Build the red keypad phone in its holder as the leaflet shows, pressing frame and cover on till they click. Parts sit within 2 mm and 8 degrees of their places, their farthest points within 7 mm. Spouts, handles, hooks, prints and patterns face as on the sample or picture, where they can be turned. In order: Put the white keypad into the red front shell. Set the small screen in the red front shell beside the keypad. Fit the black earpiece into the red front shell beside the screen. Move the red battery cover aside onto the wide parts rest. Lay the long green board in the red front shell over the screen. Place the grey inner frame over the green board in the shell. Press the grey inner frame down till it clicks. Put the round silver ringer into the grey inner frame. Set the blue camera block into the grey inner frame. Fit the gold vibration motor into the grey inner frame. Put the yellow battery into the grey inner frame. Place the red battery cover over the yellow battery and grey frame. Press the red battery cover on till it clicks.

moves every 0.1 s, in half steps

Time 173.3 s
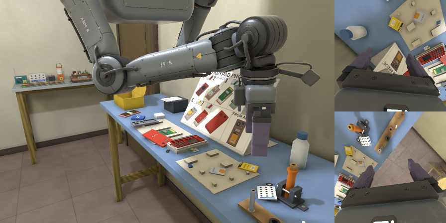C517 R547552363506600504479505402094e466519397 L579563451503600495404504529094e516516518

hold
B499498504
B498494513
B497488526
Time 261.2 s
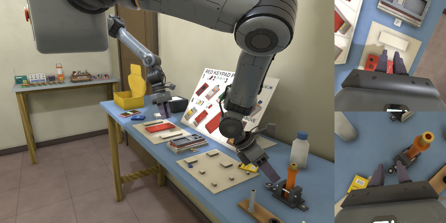C517 R582603406562577486496486401036e545492362 L497592519523593472423500436020e429479565

hold
hold
R500506500 L500500500
R500514500
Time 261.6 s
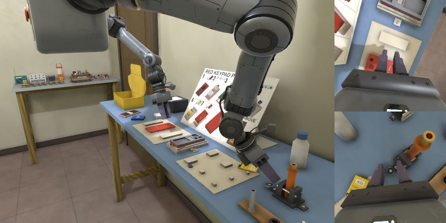C517 R582604406562577486496486401036e545492362 L497592519523593472423500436020e429479565

R500520500
R502522499
R500518500
R500512500
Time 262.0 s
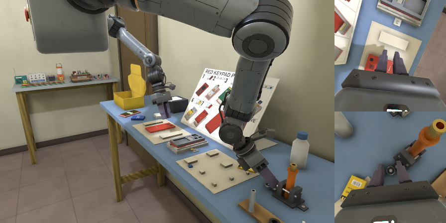C517 R582608406563577486496486401036e545494364 L497592519523593472423500436020e429479565

hold
R500502500499500498500
R500500500499500498482
hold
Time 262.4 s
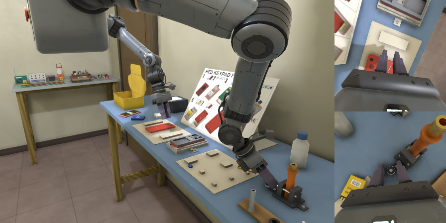C517 R582609406563576486496485401036e545495365 L497592519523593472423500436020e429479565

hold
hold
hold
hold
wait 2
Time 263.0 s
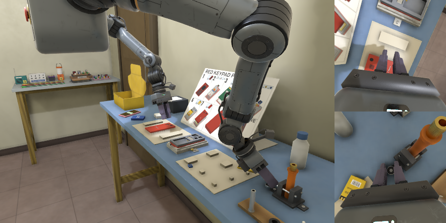C517 R582609406563576486496485401023e545495365 L497592519523593472423500436020e429479565

R500488500
R497474504
R492462515501496502500
R485454531502492504500
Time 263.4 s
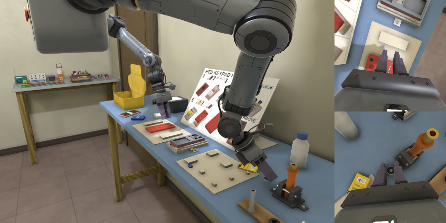C517 R581602408563577488498486401023e545492363 L497592519523593472423500436020e429479565

R473454555502486504500e509478509
R459464576503480505500e510486527
R449480592504476507500e508496537
R447492596504476507500e505506545
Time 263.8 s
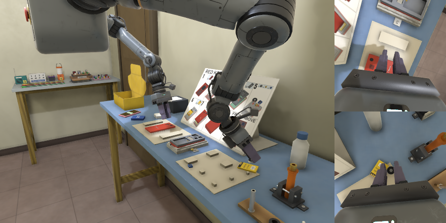C517 R571596425560580499514488402023e547489367 L497592519523593472423500436020e429479565

R447498596504476507500e505506552
R447500596505476509500
R447498596502474508500
R446500594502474508500
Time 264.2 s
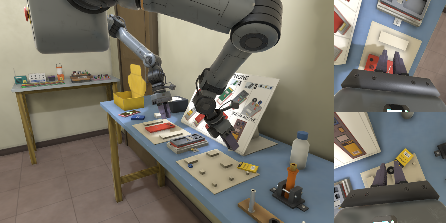C517 R559595447554583512533492406023e547491379 L497592519523593472423500436020e429479565

R446500594502476508500
R446500594502476508500e493504565
R446498594500476509500e493500565
R445498592500476509500e490502562
